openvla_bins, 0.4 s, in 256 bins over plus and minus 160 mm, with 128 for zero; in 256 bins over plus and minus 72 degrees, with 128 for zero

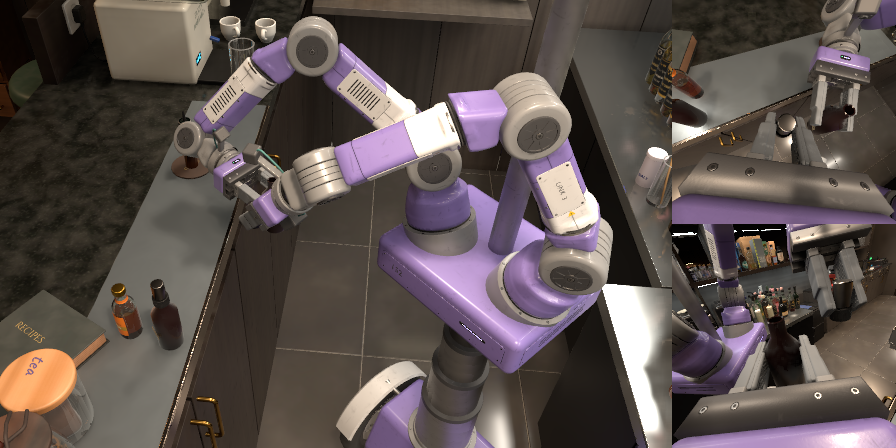R -113 -43 1163, 74 56 -37, -66 50 -56, 42. L -141 -14 1075, -54 24 81, 63 -52 58, 25. Camera 890, 2 -73 -68

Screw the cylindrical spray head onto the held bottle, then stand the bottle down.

124 175 96 129 113 114 88 154 129 106 128 130 130 0
